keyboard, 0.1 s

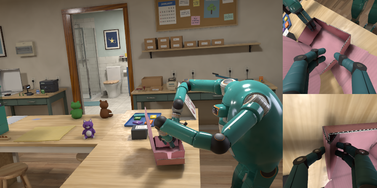R 148 677 1686, -26 94 -21, 3 -21 -98, 22, tips 0 -18 145, 12 23 145, -12 19 145. L 109 606 1444, 19 75 63, 53 46 -71, 20, tips 0 19 145, 12 -18 146, -12 -18 146. Base. Camera 732, -2 21 98, 100 8 0

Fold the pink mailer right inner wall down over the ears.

R> x15 L> d1 w3 i2 q3 l2
